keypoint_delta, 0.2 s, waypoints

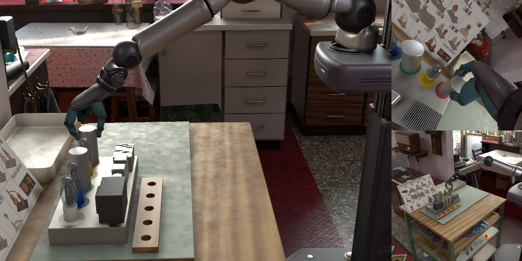R -293 557 1311, -2 100 -1, -99 -2 -15, 37, tips 13 20 124, 24 72 125, 6 72 124, -10 43 56, -22 42 51. Base. Camera 703, 0 39 92, 100 1 0

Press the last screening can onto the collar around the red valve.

R500505501489499498519502503t507549478i497476492m500478491r500499500l501500500 B500500500
